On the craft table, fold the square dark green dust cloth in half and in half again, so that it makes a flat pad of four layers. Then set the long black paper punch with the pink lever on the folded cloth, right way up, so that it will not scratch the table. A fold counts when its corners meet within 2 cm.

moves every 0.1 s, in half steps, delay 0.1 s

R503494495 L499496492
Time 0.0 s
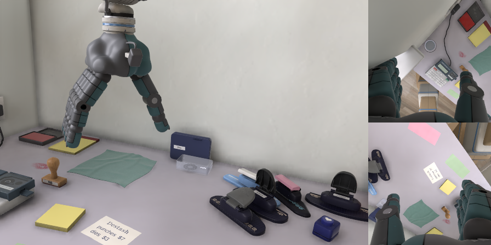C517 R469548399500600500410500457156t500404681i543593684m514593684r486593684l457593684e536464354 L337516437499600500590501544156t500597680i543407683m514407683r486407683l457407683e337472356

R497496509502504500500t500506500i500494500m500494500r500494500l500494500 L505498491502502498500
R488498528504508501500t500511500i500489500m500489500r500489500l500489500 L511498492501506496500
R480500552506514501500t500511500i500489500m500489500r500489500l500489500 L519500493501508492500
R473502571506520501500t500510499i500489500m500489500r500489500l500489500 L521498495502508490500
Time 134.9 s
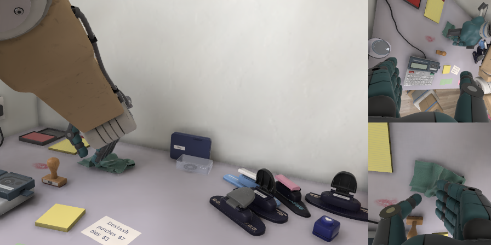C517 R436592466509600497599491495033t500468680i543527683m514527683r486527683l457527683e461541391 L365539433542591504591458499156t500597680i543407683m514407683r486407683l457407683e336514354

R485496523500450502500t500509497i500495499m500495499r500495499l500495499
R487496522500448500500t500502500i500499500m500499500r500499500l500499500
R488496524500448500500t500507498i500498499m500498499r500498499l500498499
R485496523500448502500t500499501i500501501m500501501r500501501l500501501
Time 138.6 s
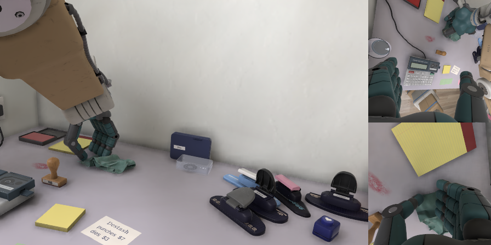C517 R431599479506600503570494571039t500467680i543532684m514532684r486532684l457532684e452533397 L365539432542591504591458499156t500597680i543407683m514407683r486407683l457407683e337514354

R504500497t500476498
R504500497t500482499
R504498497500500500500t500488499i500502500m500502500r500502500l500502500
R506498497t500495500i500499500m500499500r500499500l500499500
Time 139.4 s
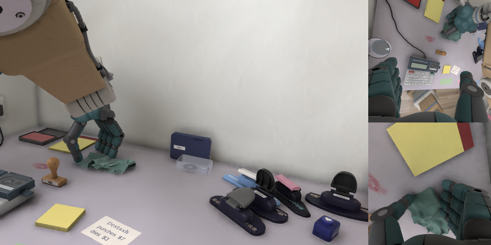C517 R433599481503600500570497571050t500460678i543536682m514536682r486536682l457536682e451530399 L365539432542591504591458499156t500597680i543407683m514407683r486407683l457407683e337514354

R506496499t500517497i500491499m500491499r500491499l500491499
R504494499t500505500i500494500m500494500r500494500l500494500
R503496495500500500500t500497503i500496501m500496501r500496501l500496501
R501498494t500495503
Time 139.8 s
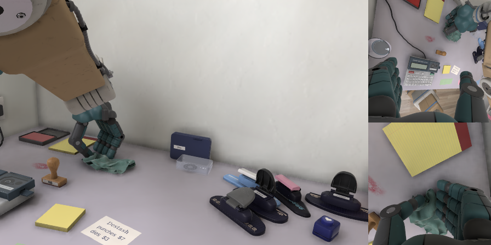C517 R434600482504600500570497571027t500474676i543527682m514527682r486527682l457527682e451528400 L365539432542591504591458499156t500597680i543407683m514407683r486407683l457407683e337514354

R501498492t500495503i500499501m500499501r500499501l500499501
Rt500495503
hold
hold
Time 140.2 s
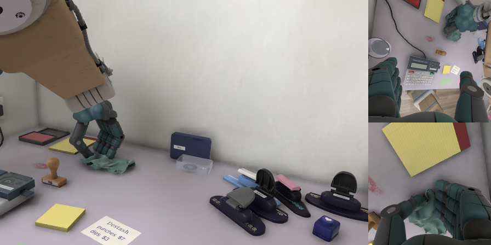C517 R434599482503600501570497571029t500471678i543526683m514526683r486526683l457526683e451528400 L365539432542591504591458499156t500597680i543407683m514407683r486407683l457407683e337514354

Rt500496502
R498498490
R498488490
R499476492t500496501i500500501m500500501r500500501l500500501
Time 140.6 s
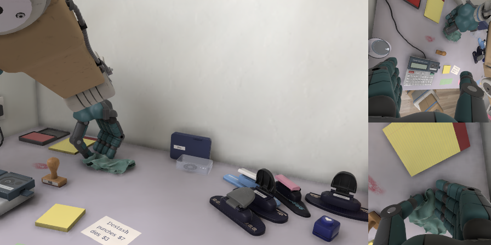C517 R434599482503600500570498571032t500469680i543526683m514526683r486526683l457526683e451528400 L365539433542591504591458499156t500597680i543407683m514407683r486407683l457407683e337514354

R501460494
R500450490
R500450486500502500500t500496500i500508500m500508500r500508500l500508500
R500456484500516500500t500491500i500513500m500513500r500513500l500513500
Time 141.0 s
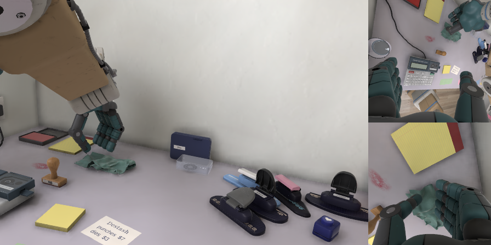C517 R434590481504600501571497571036t500466680i543528684m514528684r486528684l457528684e454529399 L365539432542591504591458499156t500597680i543407683m514407683r486407683l457407683e336514354

R500466484500538502500t500487500i500517500m500517500r500517500l500517500
R499474480500554502500
R498478476500560502500
R498480474500560502500
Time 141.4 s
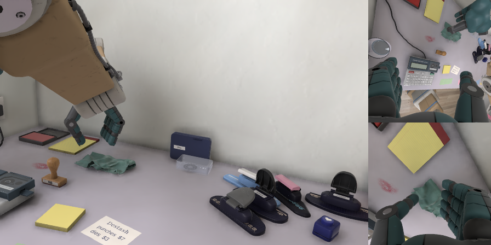C517 R433585478503600501591497541062t500455680i543543684m514543684r486543684l457543684e457531398 L365539433542591504591458499156t500597680i543407683m514407683r486407683l457407683e336514354

R500480474500560502500i500501500m500501500r500501500l500501500
R500480474498558502500
R500478476498558502500
R500480476500558502500
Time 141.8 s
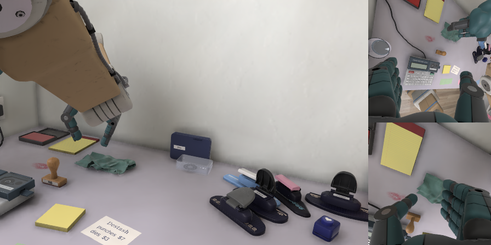C517 R433581473501600500600499496064t500454680i543544684m514544684r486544684l457544684e461534396 L365539432542591504591458499156t500597680i543407683m514407683r486407683l457407683e336514354

R498480476500558502500
R498482476500552502500
R499486482500540502500
R500490488498524500500
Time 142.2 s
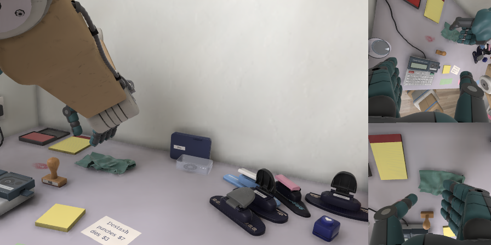C517 R433578469500600501591500459065t500454680i543544684m514544684r486544684l457544684e465536394 L365539432542591504591458499156t500597680i543407683m514407683r486407683l457407683e336514354

hold
hold
hold
hold
R496500499502484500500t500505501i500494500m500494500r500494500l500494500
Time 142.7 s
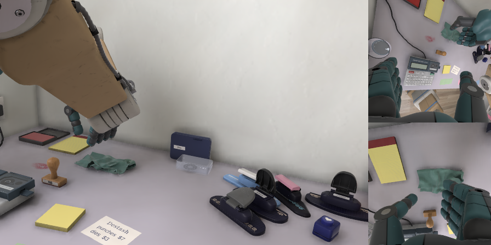C517 R433578468500600500589500455065t500454680i543544684m514544684r486544684l457544684e464536394 L365539433542591504591458499156t500597680i543407683m514407683r486407683l457407683e336514354

R492506503502468500500t500511501i500489500m500489500r500489500l500489500
R491512507500458500500t500512500i500488500m500488500r500488500l500488500
R491512509500452500500t500512500i500488500m500488500r500488500l500488500
R491512507502450500500t500512500i500488500m500488500r500488500l500488500
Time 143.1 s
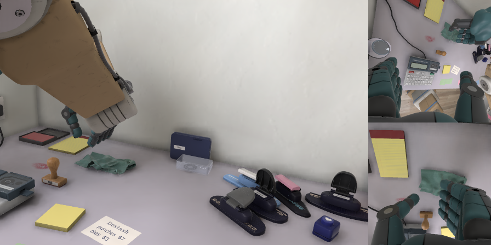C517 R432580470500600500598500479046t500462681i543534684m514534684r486534684l457534684e462535395 L365539432542591504591458499156t500597680i543407683m514407683r486407683l457407683e336514354

R491512505502452500500t500504499i500498499m500498499r500498499l500498499
R491512505502452498500t500513496i500495498m500495498r500495498l500495498
R491512507502452498500t500504500i500497500m500497500r500497500l500497500
R489512508502452500500t500506499i500497500m500497500r500497500l500497500
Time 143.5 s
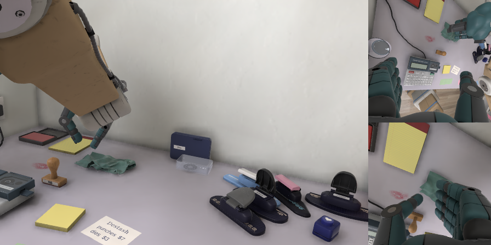C517 R430584472501600500599499517028t500472679i543526683m514526683r486526683l457526683e458535396 L365539432542591504591458499156t500597680i543407683m514407683r486407683l457407683e337514354

R491512507502452500500t500514496i500494499m500494499r500494499l500494499
R491512507502452500500t500500501i500501500m500501500r500501500l500501500
R491512507502450500500t500507498i500497499m500497499r500497499l500497499
R491512507502450498500t500494502i500501501m500501501r500501501l500501501
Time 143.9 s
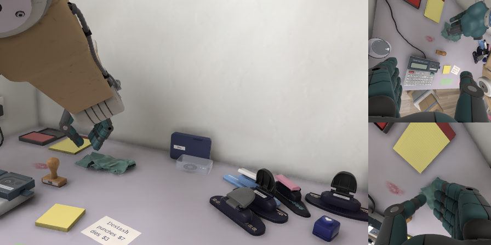C517 R428588475501600501585499552018t500478678i543523682m514523682r486523682l457523682e455534396 L365539432542591504591458499156t500597680i543407683m514407683r486407683l457407683e337514354

R491510505502454498500t500495502i500501501m500501501r500501501l500501501
R492508503502462500500
R496506503502472500500
R498500500502484500500
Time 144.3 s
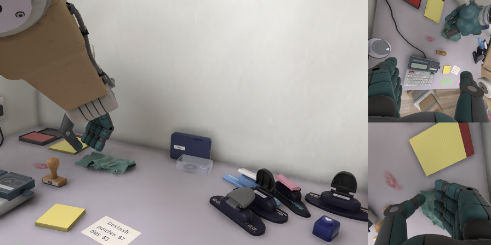C517 R426591477501600502564498577023t500475680i543523683m514523683r486523683l457523683e453533397 L365539432542591504591458499156t500597680i543407683m514407683r486407683l457407683e337514354

hold
hold
hold
hold
R499504496
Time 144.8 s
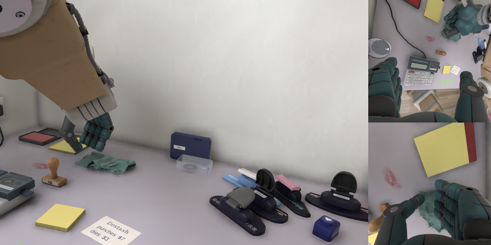C517 R426591478502600502561497579024t500474680i543523683m514523683r486523683l457523683e453533397 L365539432542591504591458499156t500597680i543407683m514407683r486407683l457407683e337514354

R501514496
R501518496
R501516496
R501514496
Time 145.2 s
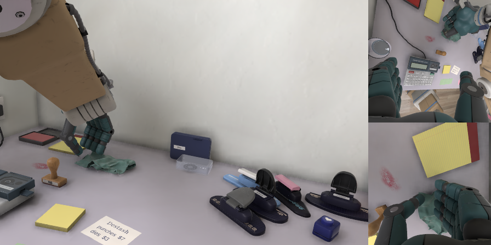C517 R426596478502600502561497579024t500474680i543523683m514523683r486523683l457523683e452534396 L365539433542591504591458499156t500597680i543407683m514407683r486407683l457407683e337514354

R501512496
R501504494
R501498494
hold
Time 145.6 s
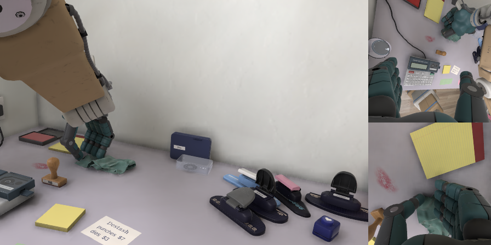C517 R427598478502600502561497579024t500474680i543523683m514523683r486523683l457523683e452535396 L365539433542591504591458499156t500597680i543407683m514407683r486407683l457407683e337514354

hold
R499496496
R499498496
R499500496
R501500494
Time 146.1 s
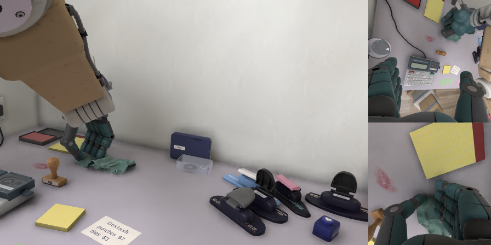C517 R427599478502600502561497579024t500474680i543523683m514523683r486523683l457523683e452534396 L365539432542591504591458499156t500597680i543407683m514407683r486407683l457407683e337514354

R501500494
R501502496
hold
hold
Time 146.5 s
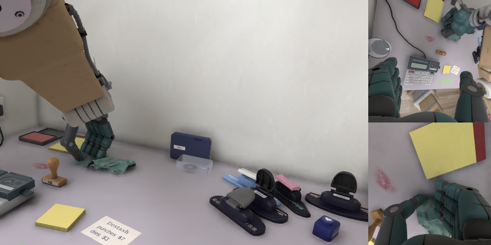C517 R427599478501600502561497579024t500474680i543523683m514523683r486523683l457523683e452534396 L365539432542591504591458499156t500597680i543407683m514407683r486407683l457407683e337514354

hold
hold
R501500494500500500500
R501502494498500502500t500499501
R501502496496500503500
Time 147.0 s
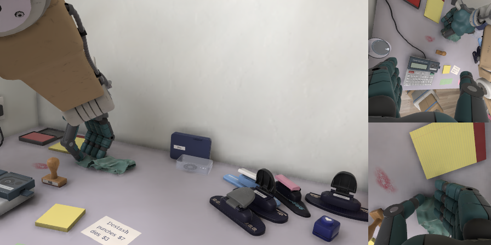C517 R427599478500600501561499580024t500474680i543523683m514523683r486523683l457523683e452533397 L365539432542591504591458499156t500597680i543407683m514407683r486407683l457407683e337514354

R501500494496500503500t500498501
hold
hold
hold
hold
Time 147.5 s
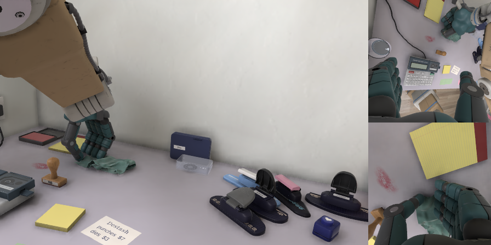C517 R427599478499600500561501580024t500473681i543523683m514523683r486523683l457523683e451532398 L365539432542591504591458499156t500597680i543407683m514407683r486407683l457407683e337514354

hold
R499500492502500498500t500499500
R499500492504500497500
hold
hold
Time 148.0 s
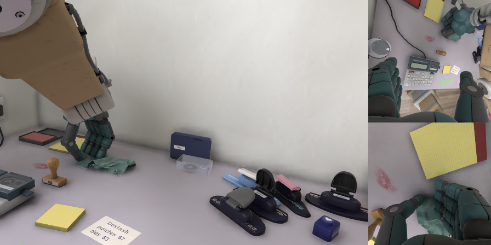C517 R427599478500600501560499580024t500473680i543523683m514523683r486523683l457523683e452533397 L365539432542591504591458499156t500597680i543407683m514407683r486407683l457407683e337514354

R501502494
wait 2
Ri500511500m500511500r500511500l500511500
hold
Ri500512500m500512500r500512500l500512500
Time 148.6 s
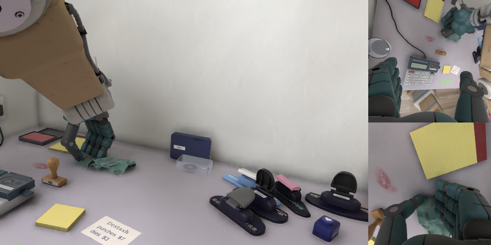C517 R427599478500600501560499580031t500473680i543531683m514531683r486531683l457531683e451533397 L365539432542591504591458499156t500597680i543407683m514407683r486407683l457407683e337514354

Ri500512500m500512500r500512500l500512500
Ri500511500m500511500r500511500l500511500
hold
hold
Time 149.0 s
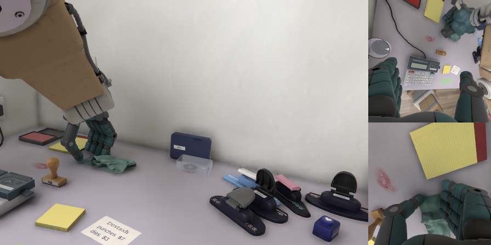C517 R427599478500600501560499580044t500473680i543543683m514543683r486543683l457543683e451533397 L365539432542591504591458499156t500597680i543407683m514407683r486407683l457407683e337514354

hold
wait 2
R501502494498502500500
hold
R501502494500500500500
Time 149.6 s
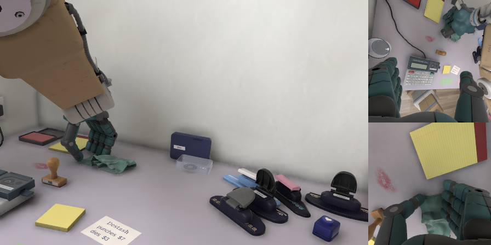C517 R427599478500600500561500579045t500473680i543544683m514544683r486544683l457544683e451532398 L365539432542591504591458499156t500597680i543407683m514407683r486407683l457407683e337514354

hold
hold
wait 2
R501490494t500490500i500495500m500495500r500495500l500495500
R501476494i500490500m500490500r500490500l500490500
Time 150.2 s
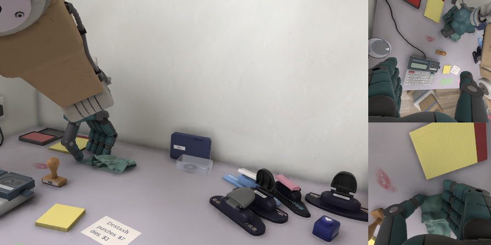C517 R427599478500600500561500579045t500472680i543543683m514543683r486543683l457543683e451532397 L365539433542591504591458499156t500597680i543407683m514407683r486407683l457407683e337514354

R499458494t500491500i500490500m500490500r500490500l500490500
R499448492500502500500t500505499i500502500m500502500r500502500l500502500
R502448490500510500500t500498500i500497500m500497500r500497500l500497500
R508456489500520500500
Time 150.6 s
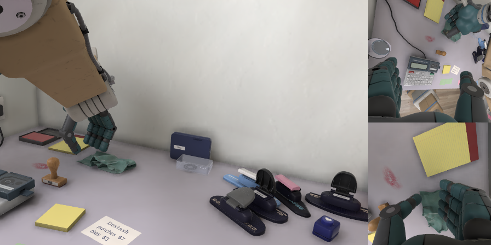C517 R427590477500600500563500577044t500467680i543538683m514538683r486538683l457538683e454532398 L365539432542591504591458499156t500597680i543407683m514407683r486407683l457407683e337514354

R510468488500538500500
R508474487498554500500
R510478484498560500500
R511480482500562500500
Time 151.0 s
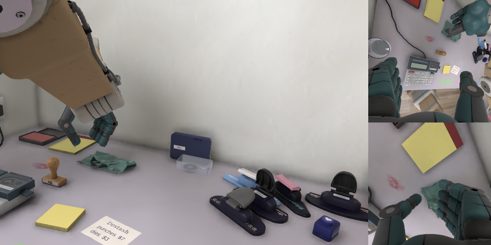C517 R429584475500600500587500550043t500465680i543533683m514533683r486533683l457533683e457533397 L365539433542591504591458499156t500597680i543407683m514407683r486407683l457407683e337514354

R513482482500562500500
R512480484498562500500
R512480484498562500500
R513480482500562500500
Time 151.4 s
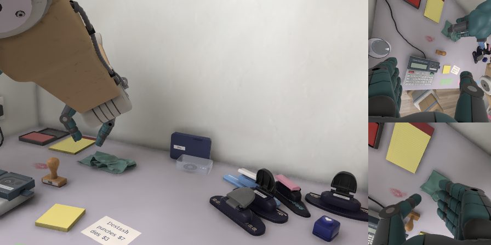C517 R432581472500600500600500504043t500464680i543533683m514533683r486533683l457533683e461534396 L365539432542591504591458499156t500597680i543407683m514407683r486407683l457407683e336514354

R513482482500562500500
R512482484498558500500
R508484487498546500500
R506486489500534500500
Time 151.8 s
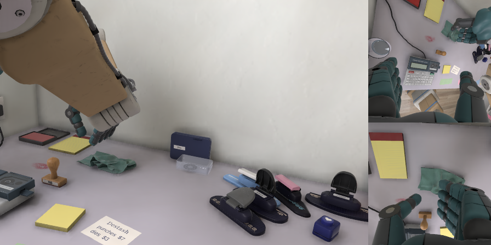C517 R434578470500600500593500463043t500464680i543533683m514533683r486533683l457533683e465535395 L365539432542591504591458499156t500597680i543407683m514407683r486407683l457407683e336514354

R503492493500518500500
hold
R499496496
hold
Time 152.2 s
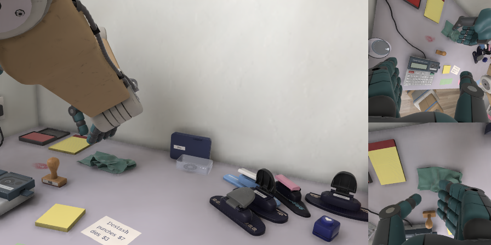C517 R435578469500600500589500455043t500464680i543533683m514533683r486533683l457533683e466535395 L365539433542591504591458499156t500597680i543407683m514407683r486407683l457407683e336514354

Rt500496500i500503500m500503500r500503500l500503500
R505504495t500491500i500508500m500508500r500508500l500508500
R509512495500500498500t500490500i500510500m500510500r500510500l500510500
R511518492i500507500m500507500r500507500l500507500
R509518493
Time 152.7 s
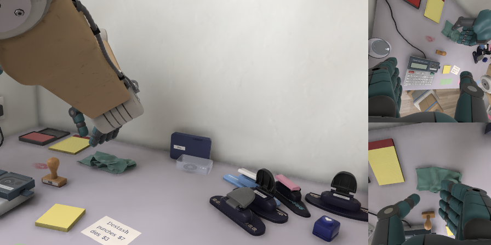C517 R436580469500600500589500455058t500458680i543541683m514541683r486541683l457541683e466536394 L365539432542591504591458499156t500597680i543407683m514407683r486407683l457407683e336514354

R511516492500502500500
R511514494
R511516494500500498500
R509516493500500498500
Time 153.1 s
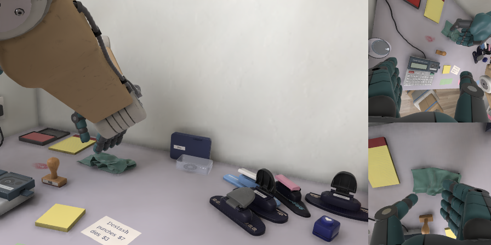C517 R439584468501600499589499455062t500455680i543543683m514543683r486543683l457543683e468538392 L365539432542591504591458499156t500597680i543407683m514407683r486407683l457407683e336514354

R509516493
R511516492
R511516492
R509514493500502498500
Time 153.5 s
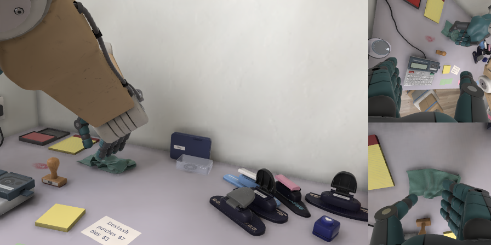C517 R441590467501600499589499455062t500454680i543543683m514543683r486543683l457543683e470540391 L365539432542591504591458499156t500597680i543407683m514407683r486407683l457407683e336514354

hold
R499498496
hold
hold
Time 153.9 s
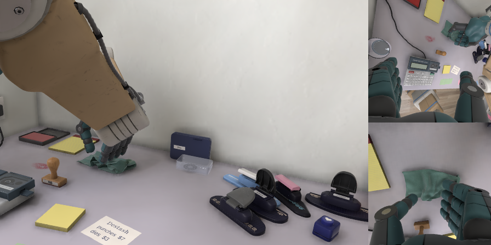C517 R442591467502600499589498454062t500454680i543543683m514543683r486543683l457543683e469541390 L365539432542591504591458499156t500597680i543407683m514407683r486407683l457407683e336514354

R500504498
R500514498
R499518496
R499518496
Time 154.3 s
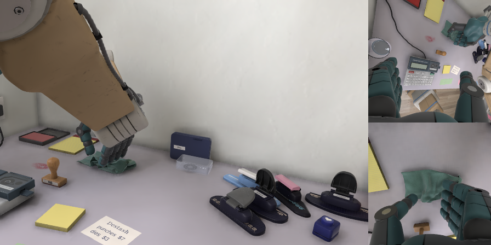C517 R442595467502600499589498454062t500454680i543543683m514543683r486543683l457543683e469541390 L365539433542591504591458499156t500597680i543407683m514407683r486407683l457407683e336514354

R501518496
R499514496
R499506496
hold
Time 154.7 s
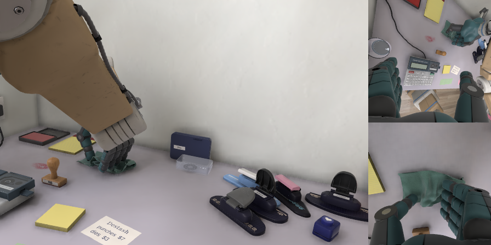C517 R442598467502600499589498454062t500454680i543543683m514543683r486543683l457543683e468542389 L365539432542591504591458499156t500597680i543407683m514407683r486407683l457407683e336514354

R499496496
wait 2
R499498496
R499500496
R499502496
